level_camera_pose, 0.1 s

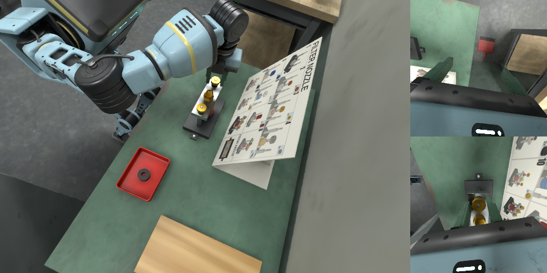R 86 513 450, 0 100 0, 98 0 -19, 35. L 145 454 743, 0 100 0, 43 0 90, 110. Base. Camera 650, 9 90 43, 99 -10 0
R522628363500600500598500481035 L536613436500600500543500590110 B500500500

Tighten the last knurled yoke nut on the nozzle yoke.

R522628362500600500596500528035
